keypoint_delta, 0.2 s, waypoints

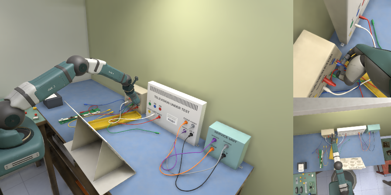R -57 617 1213, -12 65 75, 58 66 -48, 0, tips 18 36 106, 19 55 108, 7 45 62. Base. Camera 720, 2 43 90, 100 -5 0

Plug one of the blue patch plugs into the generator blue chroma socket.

R501504502497497503502503498t501511494i502490493m500499501 B500500500
